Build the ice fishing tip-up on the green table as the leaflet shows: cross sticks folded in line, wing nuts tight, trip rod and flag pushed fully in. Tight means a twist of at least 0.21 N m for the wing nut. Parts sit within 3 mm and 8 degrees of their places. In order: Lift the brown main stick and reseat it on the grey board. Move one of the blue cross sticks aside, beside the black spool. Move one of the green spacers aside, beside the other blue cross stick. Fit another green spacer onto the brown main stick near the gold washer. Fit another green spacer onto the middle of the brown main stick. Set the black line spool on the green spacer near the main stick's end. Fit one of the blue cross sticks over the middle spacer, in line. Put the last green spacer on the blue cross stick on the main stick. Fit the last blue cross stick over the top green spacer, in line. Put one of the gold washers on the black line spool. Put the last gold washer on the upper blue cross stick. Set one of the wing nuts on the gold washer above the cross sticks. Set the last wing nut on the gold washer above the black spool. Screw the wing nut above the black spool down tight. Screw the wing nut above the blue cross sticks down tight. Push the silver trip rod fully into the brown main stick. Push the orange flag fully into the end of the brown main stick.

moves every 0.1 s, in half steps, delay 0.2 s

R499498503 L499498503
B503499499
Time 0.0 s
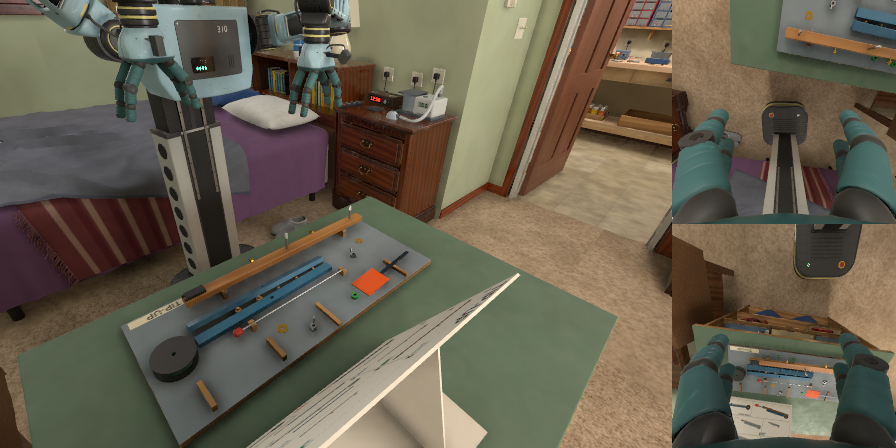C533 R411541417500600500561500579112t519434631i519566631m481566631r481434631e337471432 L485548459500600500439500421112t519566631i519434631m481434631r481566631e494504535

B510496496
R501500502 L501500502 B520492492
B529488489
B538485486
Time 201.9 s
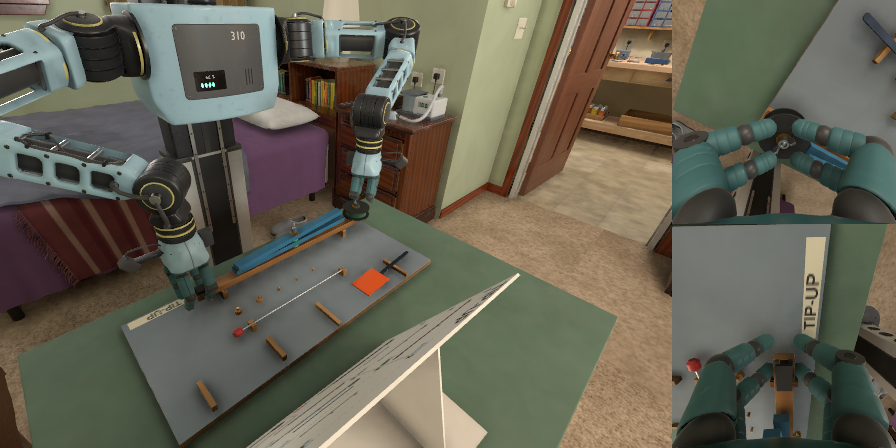C533 R433611362501600501432500574019t519483631i519518631m481518631r481482631e361529358 L516600434500600500498500400012t519514609i519486609m481486609r481514609e538516501

L487500522502344499500e501508515
L484508519502344499500e500508506
L480514516500362500500e499510503
L492522507500444500500e500508496
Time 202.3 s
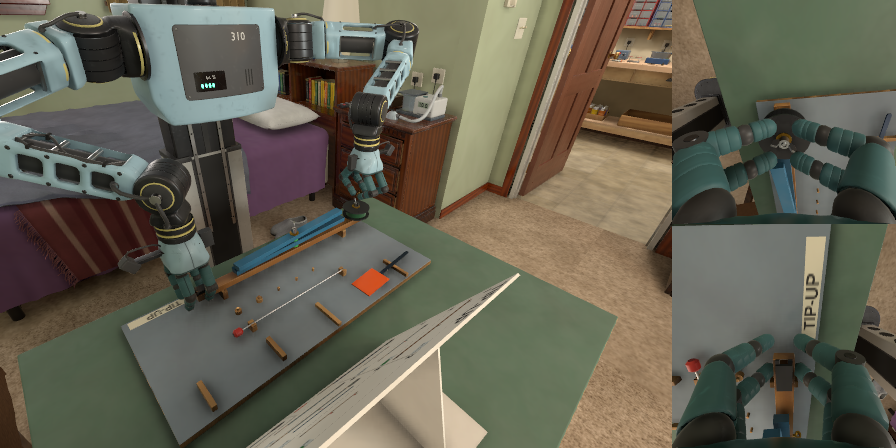C533 R433611362501600501432500574019t519483631i519518631m481518631r481482631e361529358 L514599437500600500569500428012t519514609i519486609m481486609r481514609e538517505

Rm500487495 L504524499500540500500
L514520491500614500500
L516510485500644500500
L513504482500652500500e500494478
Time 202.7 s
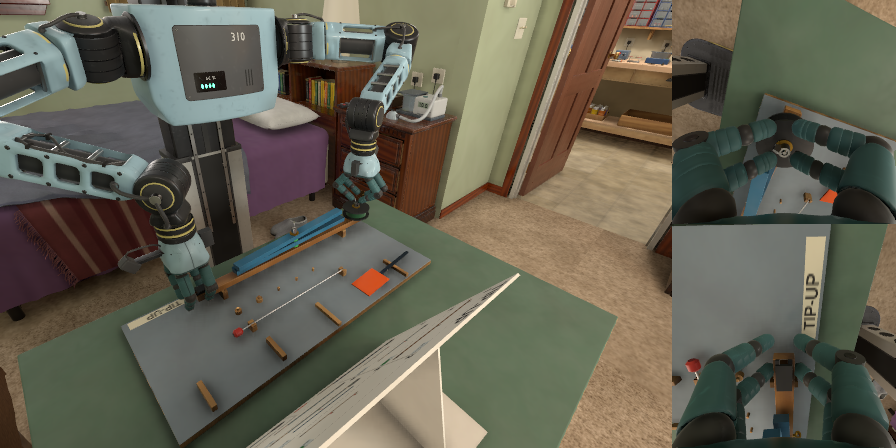C533 R433611362501600500432500574019t519483631i519518631m481518631r481482631e361529358 L514603438500600500585500447012t519514609i519486609m481486609r481514609e538518504

L509500479500654500500r500500499e500490472
L502500478500656500500e500490472
L498500477498656501500e497490469
L491500478498656501500
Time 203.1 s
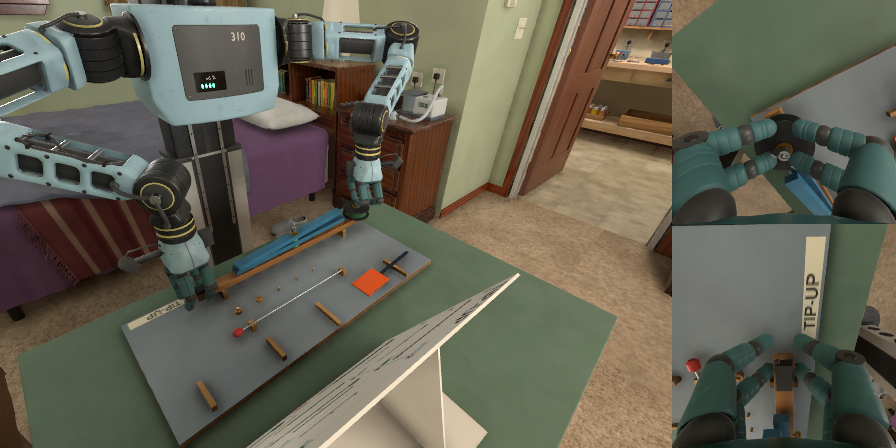C533 R433611362501600500432500574019t519483631i519518631m481518631r481482631e361529358 L516604435500600501515501401012t519514609i519486609m481486609r481514609e538518501

L486500480498656501500
L481500484498656501500
Rr500513494 L479500489498656501500e496490474
L476498494500656500500e497488475
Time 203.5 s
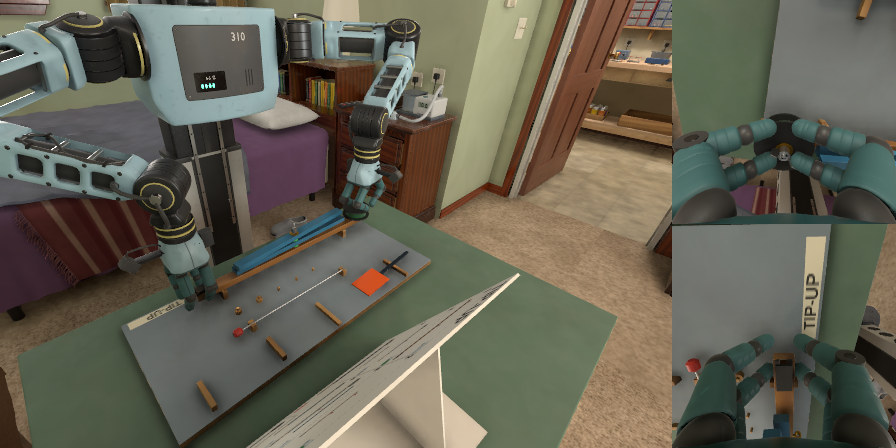C533 R433611362501600501432500574019t519483631i519518631m481518631r481482631e361529358 L514604431500600501432500427012t519514609i519486609m481485609r481515609e538517496

Re502500499 L476498498499656498500
Rr500513495 L475500503500654500500r500500501
L479500506498638501500e498496494
L491496505501556502500e499496498
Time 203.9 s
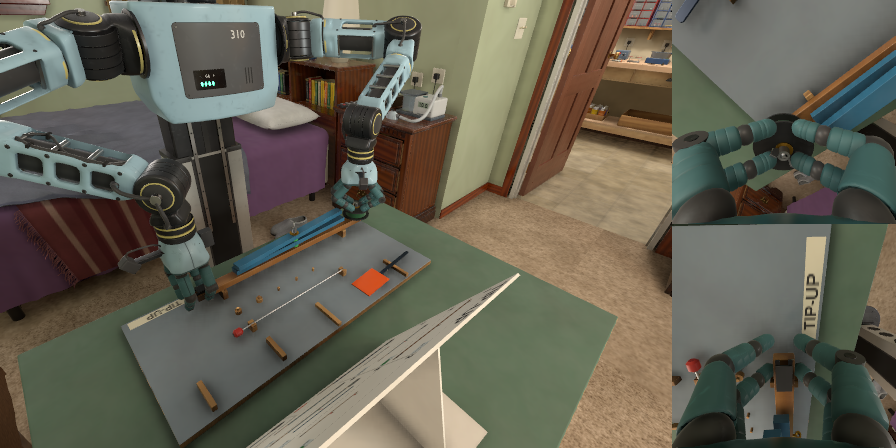C533 R433611362501600501432500574019t519483631i519518631m481517631r481482631e361528358 L511604429501600500400501507012t519514609i519486609m481485609r481515609e537515493

L506494500500462500500e500496500
L516488498500386500500
L522486500500356500500
Rr500514496 L524482506500346500500
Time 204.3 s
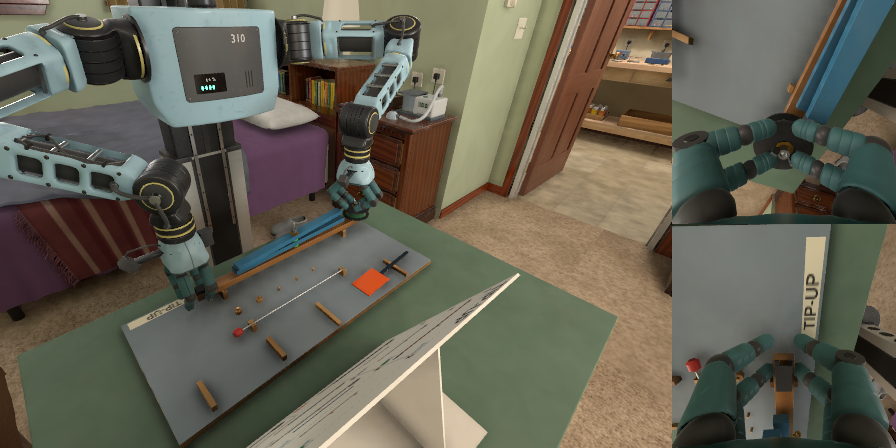C533 R433611362501600501432500574019t519483631i519518631m481517631r481482631e361529358 L510604430500600500405500532012t519514609i519486609m481485609r481515610e537515492

L523482510500346500500e503500525
L520484514499344498500e503498525
L517488517499344498500e501496521
L512492521499344498500
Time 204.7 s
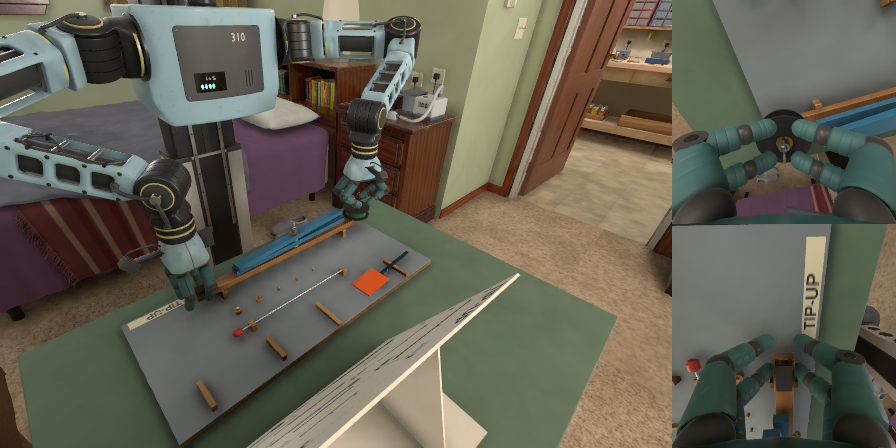C533 R433611362501600501432500574019t519483631i519518631m481517631r481482631e361529358 L514601430500600500415500448012t519514609i519486609m481486609r481515610e538515495

L507496525500344500500
L502498527500346500500
L497498527500346500500e500506523
Rr500514495 L492498524500346500500e499502515
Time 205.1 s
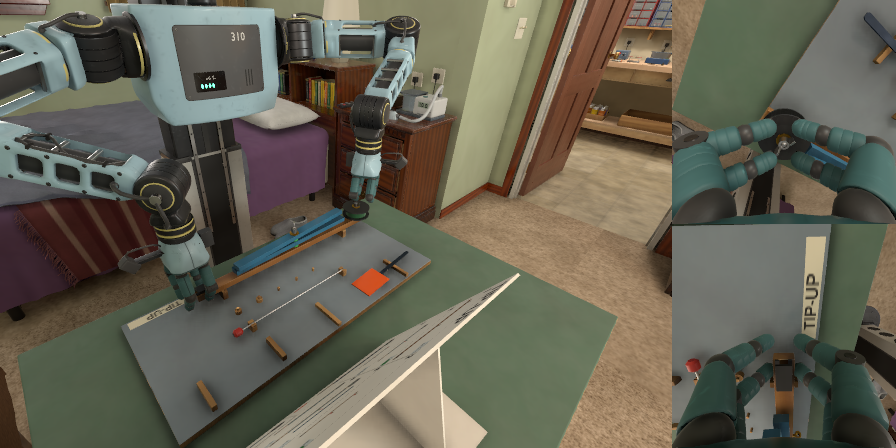C533 R433611362501600501432500574019t519483631i519518631m481517631r481482631e361529358 L516600433500600500488500401012t519514609i519486609m481486609r481515610e538515500

L487500522500344500500
Rm500488495 L482506520500344500500
L480512516500352500500
L485512510500394500500
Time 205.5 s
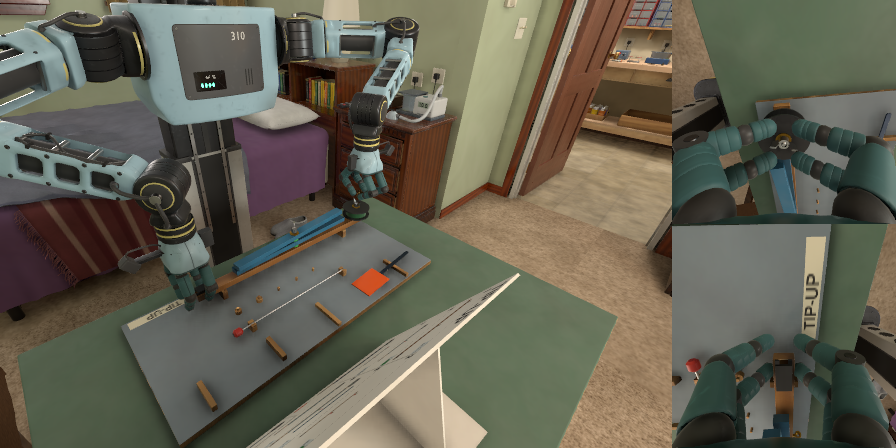C533 R433611362501600501432500574019t519483631i519518631m481517631r481482631e361529358 L514600437500600500569500428012t519514609i519486609m481486609r481515610e538516504

L491506505501442502500
Rm500488496r500514495
hold
hold
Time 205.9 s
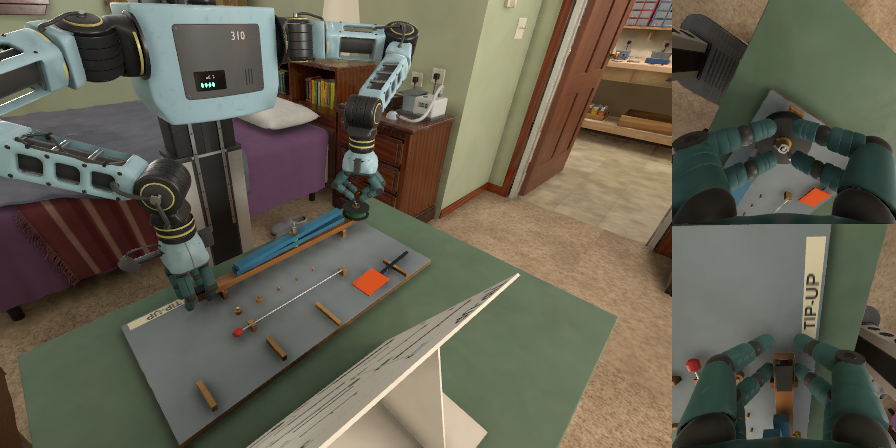C533 R433611362501600500432500574019t519483631i519518631m481518631r481482631e361529358 L512601439500600500597500477012t519514609i519486609m481486609r481515610e538518505

hold
Rm500487496 L506510498500550500500e502494489
L513520495500600500500
L517518489499638498500
L516510485499650498500
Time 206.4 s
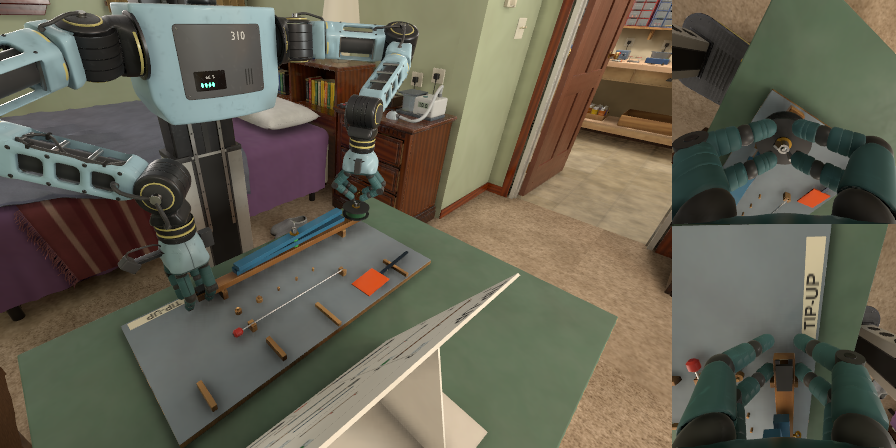C533 R433611362501600500432500574019t519483631i519518631m481518631r481483631e361529358 L512602439499600500596501473012t519514609i519486609m481486609r481515610e538518505

L512504481500654500500r500500499e502494476
L509502479500656500500e498490473
L502500478500656500500e499486468
L498500477498656501500
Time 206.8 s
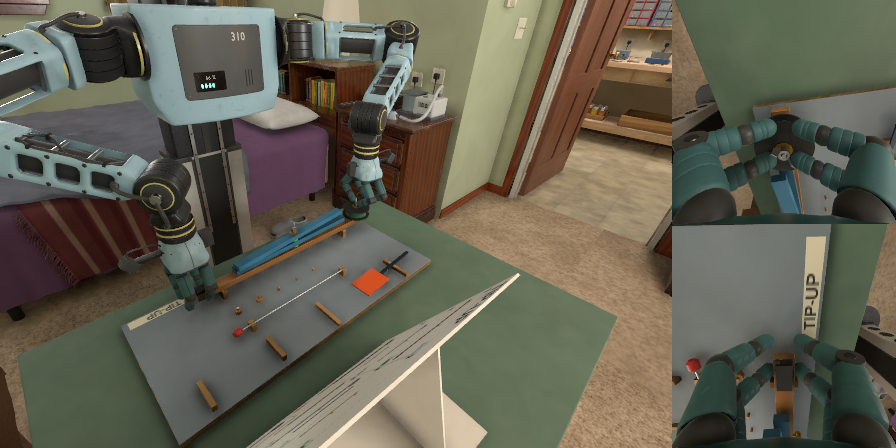C533 R433611362501600500432500574019t519483631i519518631m481518631r481482631e361529358 L515604436500600500546500411012t519514609i519486609m481486609r481515609e538517502

L491498478498656501500
L487500482498656501500
L484500485497656499500r500499500
L479500489499656498500e496490472
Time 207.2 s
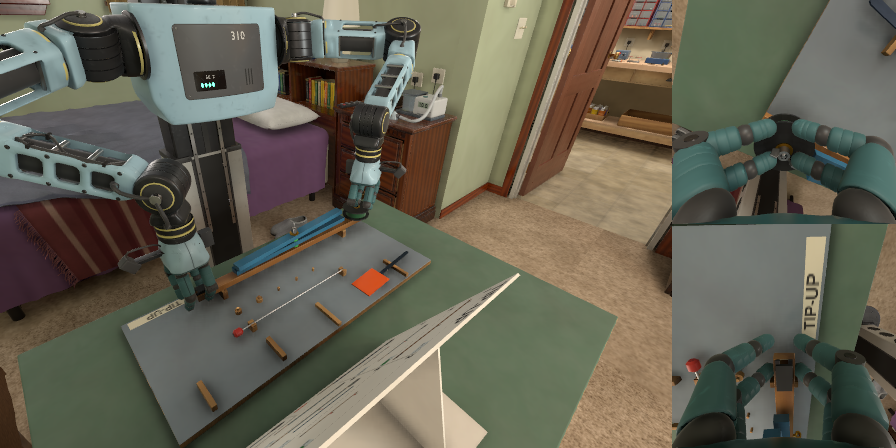C533 R433611362501600501432500574019t519483631i519518631m481518631r481483631e361529358 L515604432500600501460500408012t519514609i519486609m481485609r481515609e538516497

L476498492500654500500
L476498498500654500500
Rm500487495 L475498503501654502500
L478500509498640501500
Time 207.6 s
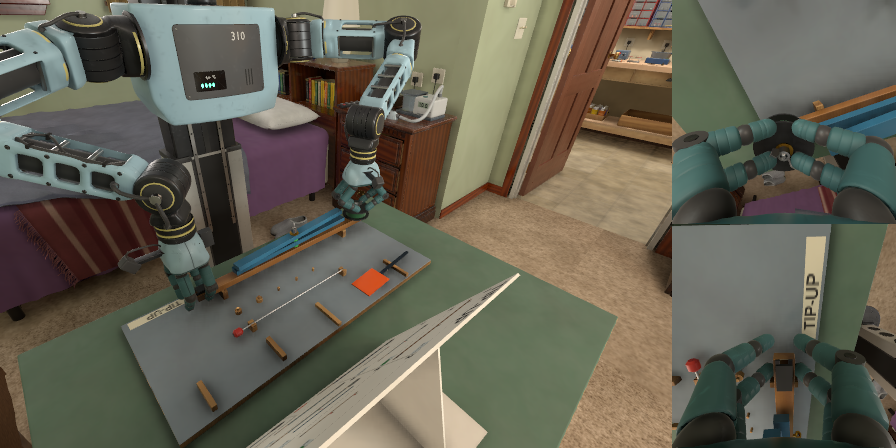C533 R433611362501600501432500574019t519483631i519518631m481518631r481482631e361529358 L512604430501600500403501474012t519514609i519486609m481485609r481515609e537515493

L491498504500558500500r500499500e498496494
Rr500514494 L506496500500462500500e501498502
L518490497500386500500
L523482500500354500500
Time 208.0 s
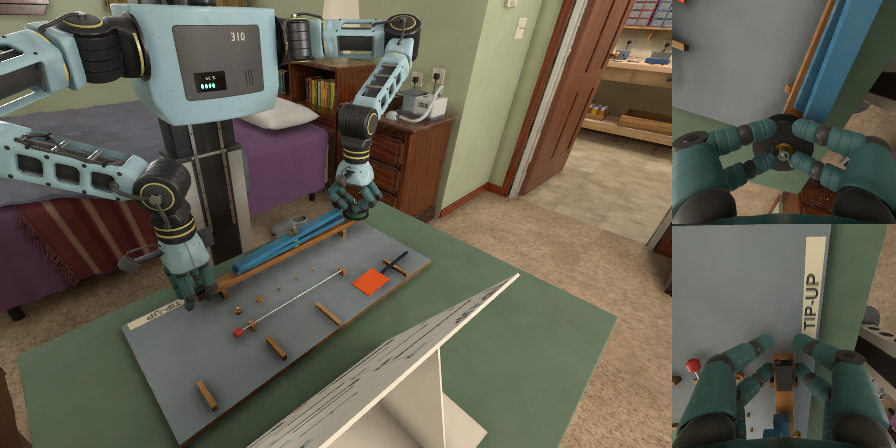C533 R433611362501600501432500574019t519483631i519518631m481518631r481482631e361529358 L509604430500600500412500547012t519514609i519486609m481485609r481515609e537514492

L524482506500346500500e503498518
L521480511500346500500r500501500e502494523
L518484514500346500500e503498525
L515488518499344498500e502498523
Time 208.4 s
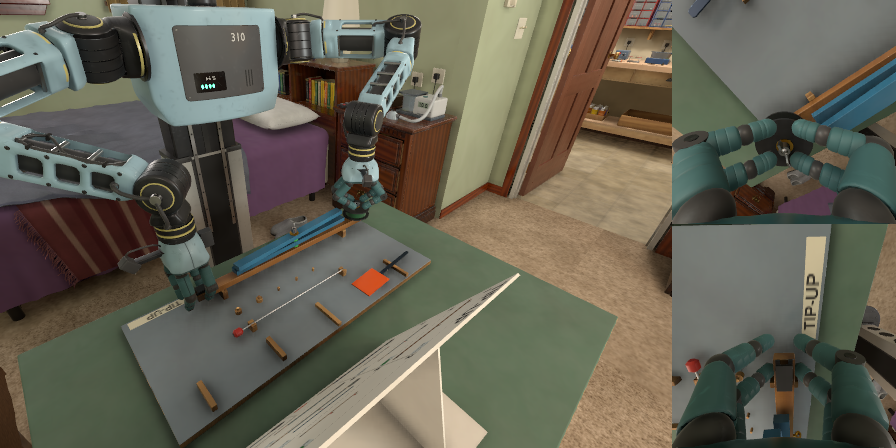C533 R433611362501600501432500574019t519483631i519518631m481518631r481483631e361529358 L512602429500600501402500478012t519514609i519486609m481486609r481514609e537514494

Rr500514495 L512492521499344498500
L509496524499344498500
L504498526500346500500
L497498527500346500500e501508525
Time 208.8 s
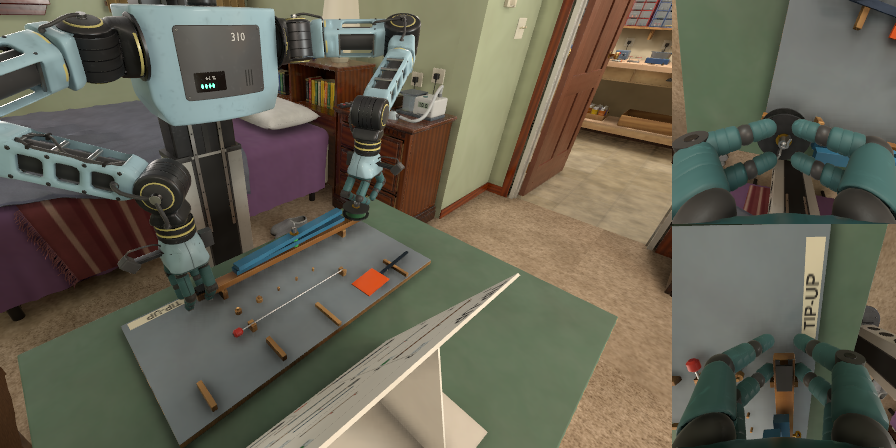C533 R433611362501600501432500574019t519483631i519518631m481518631r481482631e361529358 L515600432500600500456500410012t519514609i519486609m481486609r481515609e538513498

L490500525500344500500e500502517
L485502523500344500500
L482506520500344500500
L480512516501352502500
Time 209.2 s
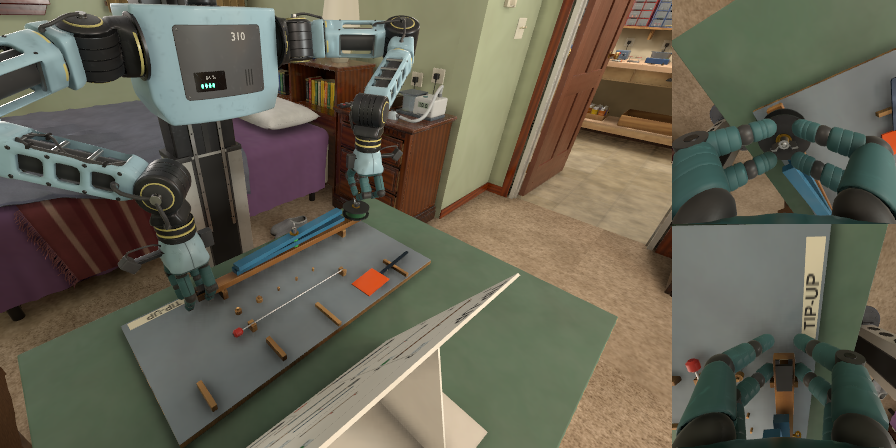C533 R433611362501600501432500574019t519483631i519518631m481518631r481482631e361529358 L515600436500600500542500409012t519514609i519486609m481486609r481515609e538515503

L485510510500394500500
L491506505500442500500
hold
hold
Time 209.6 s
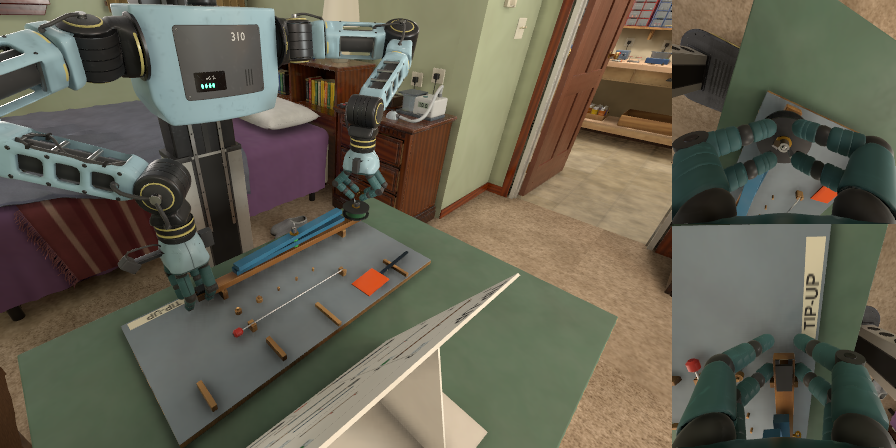C533 R433611362501600501432500574019t519483631i519518631m481518631r481482631e361529358 L513601439500600500595500469012t519514609i519486609m481486609r481515609e538517505

hold
hold
L506510500500546500500e499496492
L511520496500590500500e501498485
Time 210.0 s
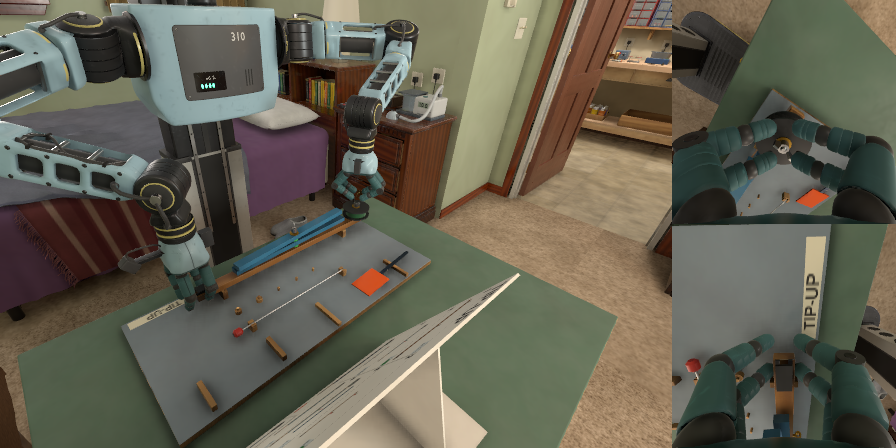C533 R433611362501600501432500574019t519483631i519518631m481518631r481482631e361529358 L512601439500600500598500478012t519514609i519486609m481486609r481515609e538517505

L515518490500626500500e499496481
L517510487500634500500e499494481
L512504487500624500500
Rr500514495 L508500488500608500500r500499500
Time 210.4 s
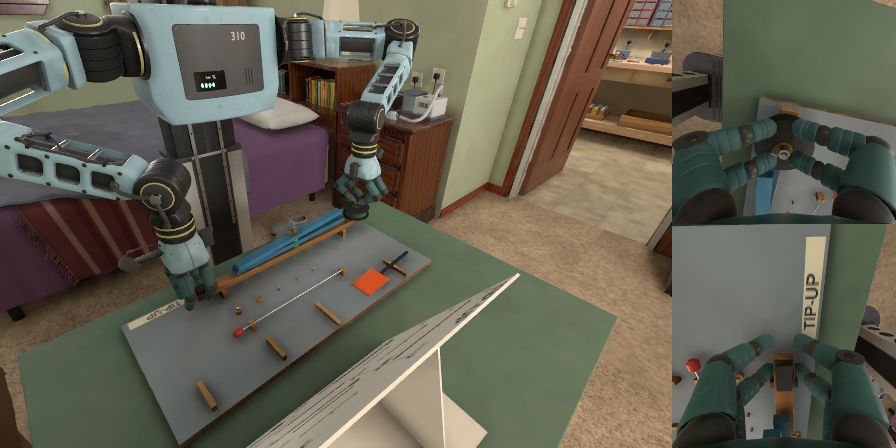C533 R433611362501600500432500574019t519483631i519518631m481518631r481482631e361529358 L514604437500600500576500435012t519514609i519486609m481486609r481515609e538517503

L505500490500596500500
Rr500514496 L504500488500588500500
Rm500487496 L501500487500588500500
L499500487500586500500e499494479
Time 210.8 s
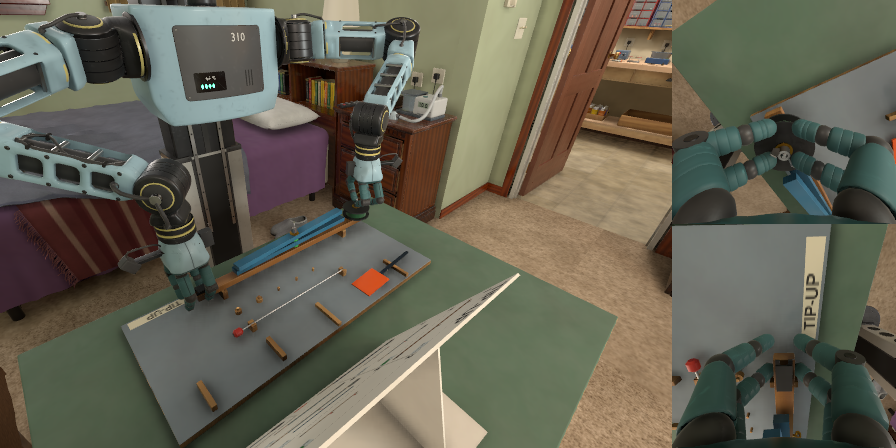C533 R433611362501600501432500574019t519483631i519518631m481518631r481482631e361529358 L516604435500600501523501403012t519514609i519486609m481485609r481515609e538516501

L498500488497586499500e498492484
L496500489497586499500e499492481
L494500489500588500500
L492500490500588500500
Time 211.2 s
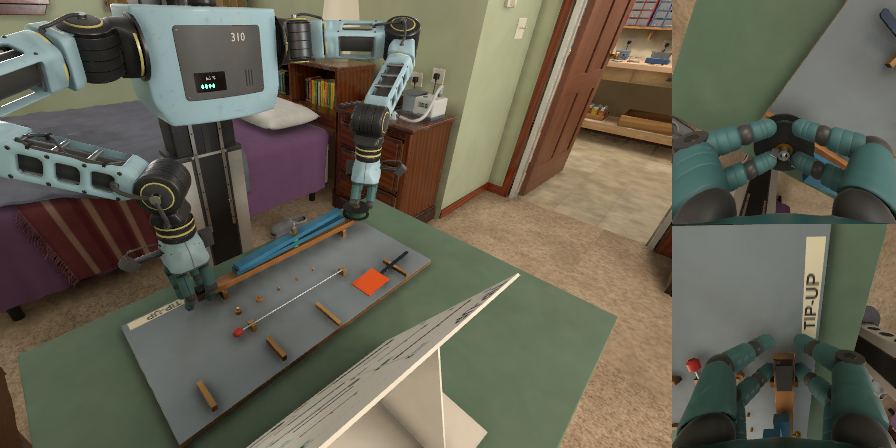C533 R433611362501600500432500574019t519483631i519518631m481518631r481483632e361529358 L516604433500600500474500403012t519514609i519486609m481485609r481515609e538515498

Rm500487495 L490500491500588500500
Rr500513495 L490500491498586501500
L489500493498586501500r500498499
L487500494500588500500
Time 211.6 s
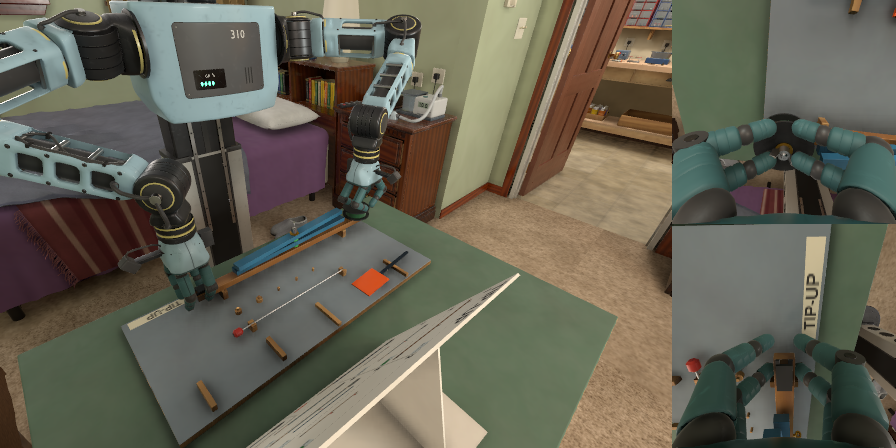C533 R433611362501600501432500574019t519483631i519518631m481518631r481483632e361528358 L514604431500600501431501428012t519514609i519486609m481485609r481515609e538514495

L486500497500588500500
Rr500513494 L486500497500588500500e498494488
L485500499498588501500m500502499e498490488
L485500501500588500500
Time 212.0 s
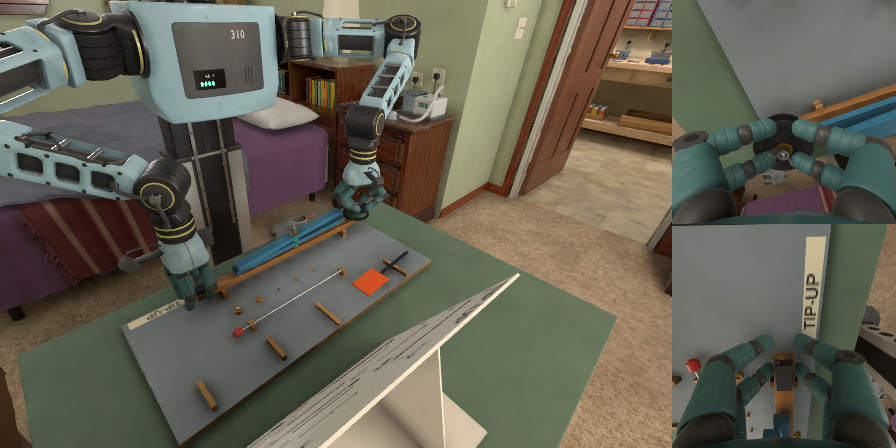C533 R433611362501600501432500574019t519483631i519518631m481518631r481483631e361528358 L512604429500600501405500470012t519514609i519486609m481484609r481515609e537514493

Rm500487495 L486500503500588500500r500497499
L485500506500588500500m500503499r500497499
L486500508500588500500
L486500508500588500500
